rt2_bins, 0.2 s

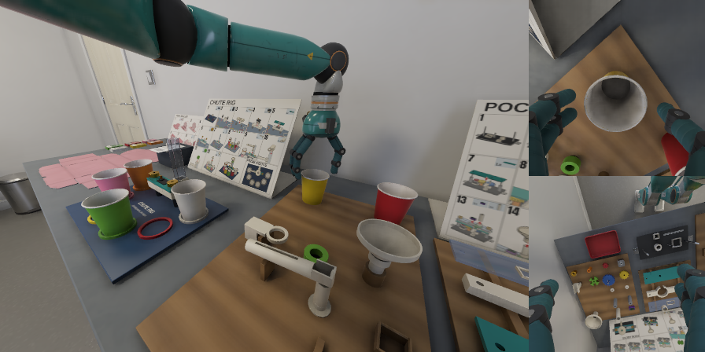R 285 -332 370, 0 0 -100, 0 100 0, 126, tips 0 -75 146, 12 74 147, -12 74 147. L 563 277 98, 0 0 -100, 86 -51 0, 90, tips 0 54 146, 12 -53 147, -12 -53 147. Base. Head 46 24. Camera 172 66 269, 64 66 -41, 72 -70 0

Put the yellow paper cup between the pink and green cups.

0 128 128 128 128 128 128 0 128 128 128 128 128 128 128 128 128 128 128 117 128 128 128 73 128 128 128 128 128 128 128 128 128 128 128 128 128 128
